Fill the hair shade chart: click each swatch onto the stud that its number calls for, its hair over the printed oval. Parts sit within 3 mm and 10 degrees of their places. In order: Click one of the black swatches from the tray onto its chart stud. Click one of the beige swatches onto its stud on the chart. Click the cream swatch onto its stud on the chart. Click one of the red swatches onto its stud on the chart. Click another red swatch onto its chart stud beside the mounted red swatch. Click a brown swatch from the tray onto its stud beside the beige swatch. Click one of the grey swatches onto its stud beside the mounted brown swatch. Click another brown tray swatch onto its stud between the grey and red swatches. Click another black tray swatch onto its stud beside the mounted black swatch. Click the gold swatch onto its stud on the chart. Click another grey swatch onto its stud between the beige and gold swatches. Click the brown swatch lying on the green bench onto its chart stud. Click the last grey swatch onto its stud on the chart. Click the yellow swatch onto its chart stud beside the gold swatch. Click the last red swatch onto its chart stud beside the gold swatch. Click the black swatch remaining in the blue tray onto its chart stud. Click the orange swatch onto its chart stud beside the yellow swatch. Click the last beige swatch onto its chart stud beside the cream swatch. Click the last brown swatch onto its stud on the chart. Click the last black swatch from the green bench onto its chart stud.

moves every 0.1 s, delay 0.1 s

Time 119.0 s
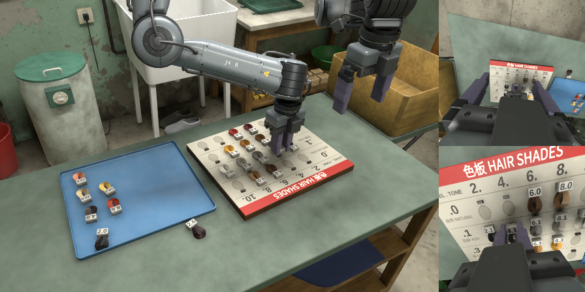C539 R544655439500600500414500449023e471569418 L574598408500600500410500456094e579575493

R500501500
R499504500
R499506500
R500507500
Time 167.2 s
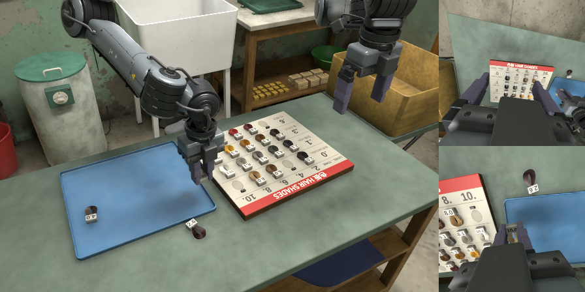C539 R492649404500600500415500447023e429567448 L574598408500600500410500456094e579575493

R549505502500501500500
R541508502
R530510502
R514511501
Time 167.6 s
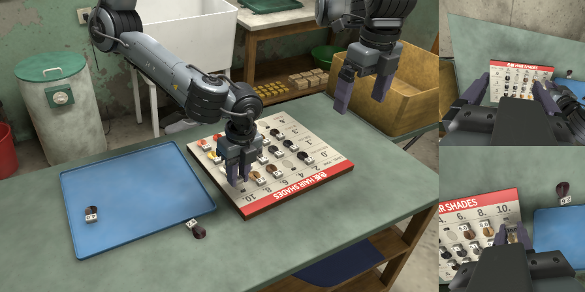C539 R515652405500600500414500449023e444573444 L575598408500600500410500456094e579575493

R504510500
R499506500
Re499500496
R500500500
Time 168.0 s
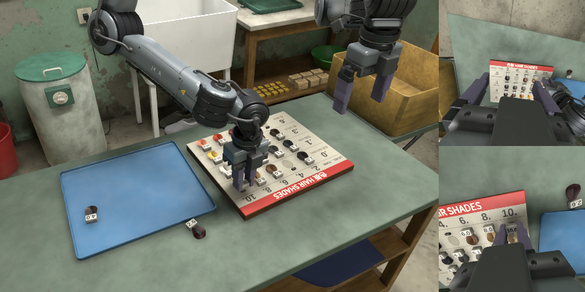C539 R517655405500600500414500449023e445572441 L574598408500600500410500456094e579575493

hold
R500500500
R500504501
R499507501
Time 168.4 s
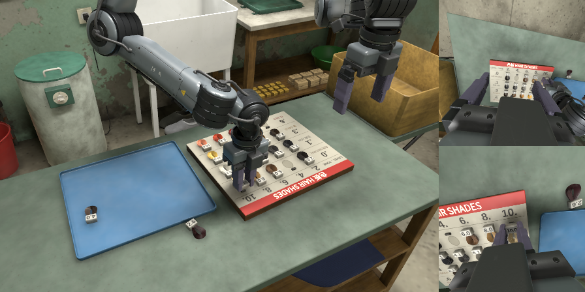C539 R517655405500600500414500449023e445573440 L574598408500600500410500456094e579575492

R499507500
R499507500
R499509502
R497511503
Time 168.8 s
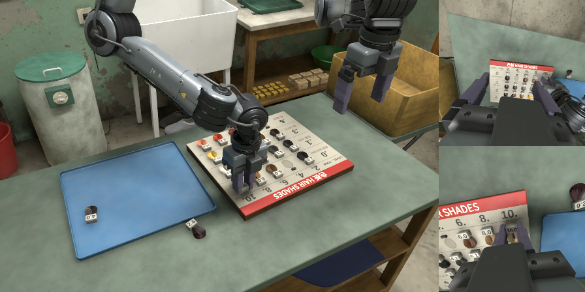C539 R517658405500600500414500449023e444572438 L574598408500600500410500456094e579575492

R495511504
R494515505
R493516506
R493515506501501501500
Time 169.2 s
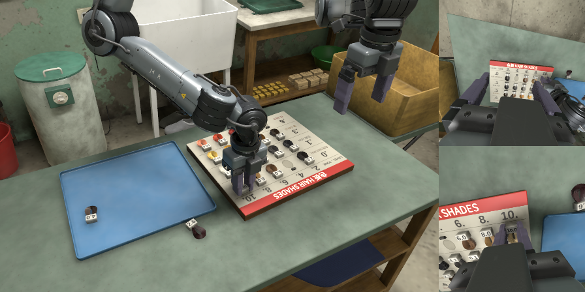C539 R517659405501600499414500449023e443572437 L575598407500600500410500456094e579575493

R495511504
R497506502
R499502501
R500499500
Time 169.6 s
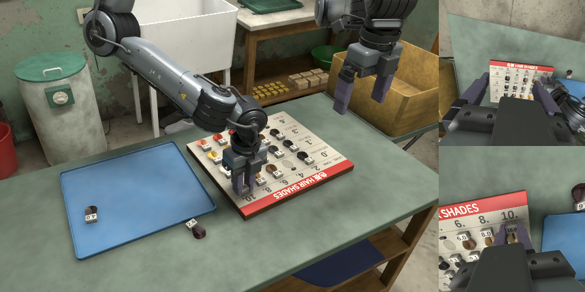C539 R517659405501600499414500449023e444572438 L575599408500600500410500456094e579575493

hold
hold
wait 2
R500499499501500501515
hold
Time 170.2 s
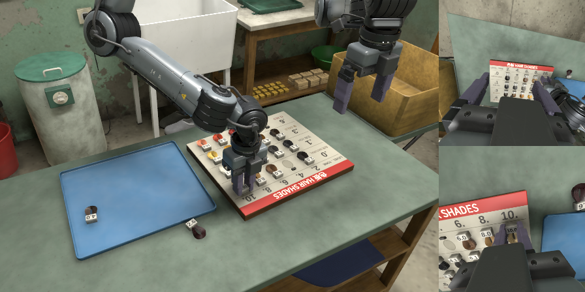C539 R517659405501600499414500449023e444572438 L574598408500600500410500456094e579575492

hold
hold
hold
hold
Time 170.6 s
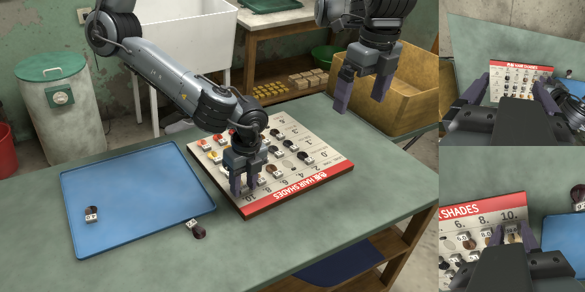C539 R517659405500600500414500449038e445572438 L574598408500600500410500456094e579575492

R500495501
R500487501
R492483499500501500500
R477485495500502500500e487497511
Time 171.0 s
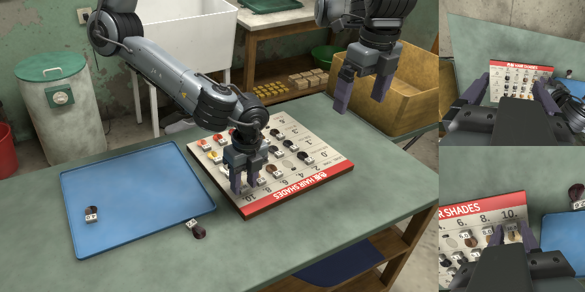C539 R517656405500600500414500449038e445573440 L574598408500600500410500456094e579575492

R463489492500502500500e479494510
R454492490500503500500
R451495490500503500500
R450497490500503500500
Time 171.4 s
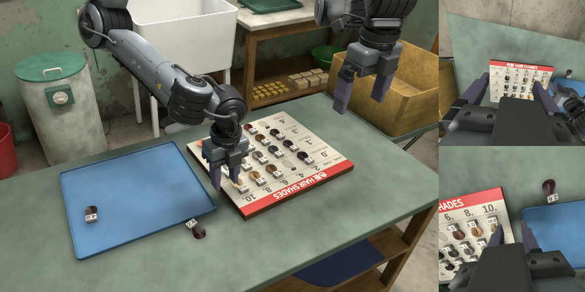C539 R503650402500600500412500452038e437571445 L574598408500600500410500456094e579575493

R450498489500503501500
R450499489500503501500
R450500489500503500500
R450501489500504500500
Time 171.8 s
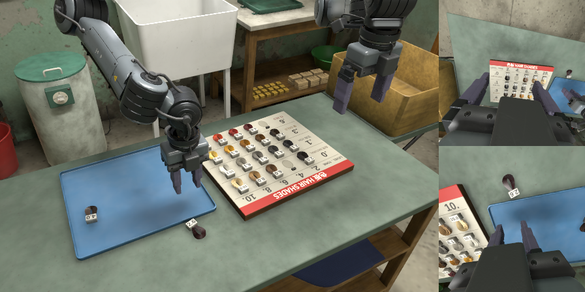C539 R484649398500600500410500456038e424565447 L574598408500600500410500456094e579575493

R450501490500504500500
R450502490500503500500
R450503489500503500500
R450503489500503500500
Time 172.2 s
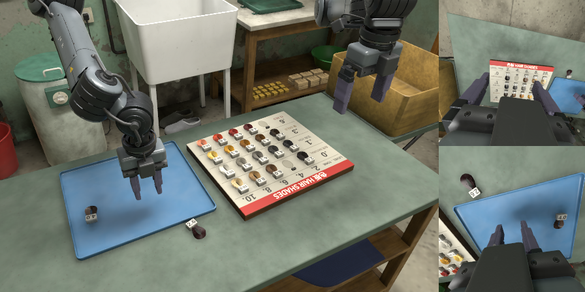C539 R459650392500600500408500461038e412556448 L574598408500600500410500456094e579575493

R451505490500503500500
R453507491500503500500
R460509491499503501500
R470512493499503501500
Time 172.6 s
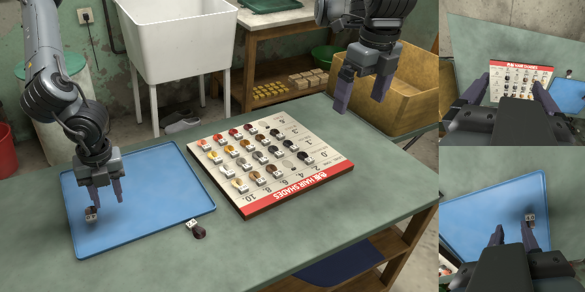C539 R437652388501600500406501465038e405550448 L574598408500600500410500456094e579575493

R481513496
R492511498
R499508500
R501504500500500500500
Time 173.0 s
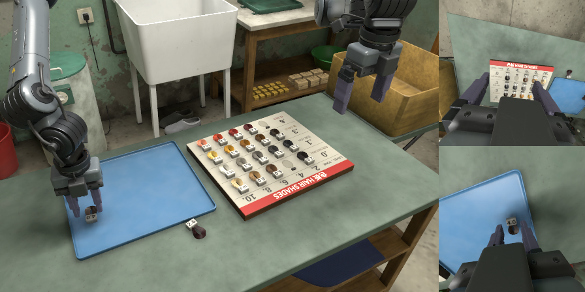C539 R428657386500600500405500468038e405549447 L574598408500600500410500456094e579575493

hold
hold
hold
R501506500
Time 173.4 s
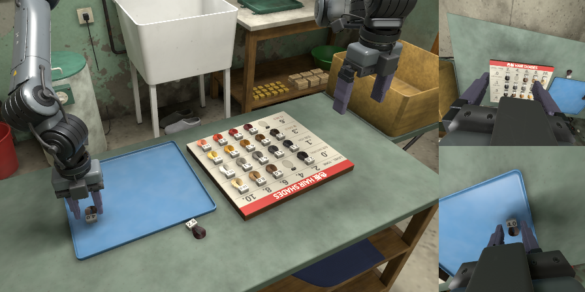C539 R428658385500600500405500468038e405550446 L574598408500600500410500456094e579575493

R501512499
R501513498
R500511499
R500507500
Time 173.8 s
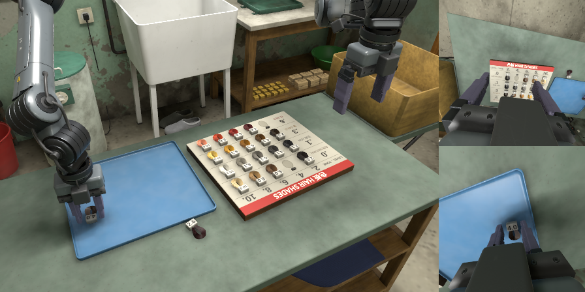C539 R428662385500600500405500468038e407551445 L574598408500600500410500456094e579575493

hold
hold
R499499500500500500462
hold
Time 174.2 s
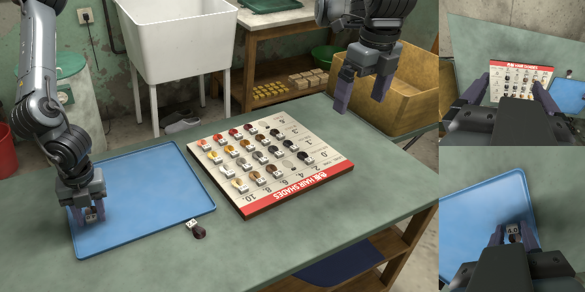C539 R428664385500600500405500468038e408552445 L574598408500600500410500456094e579575493

R500500500
hold
hold
hold
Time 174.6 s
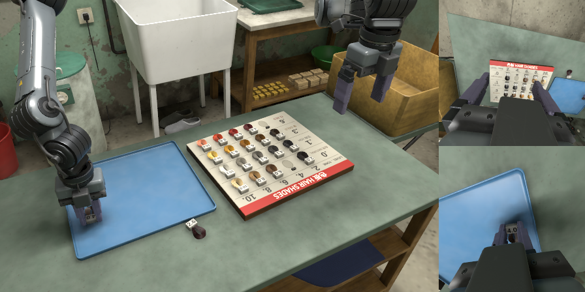C539 R428664385500600500405500468024e408552445 L574598408500600500410500456094e579575493

hold
hold
R500491500
R502483501
R512479504500499500500
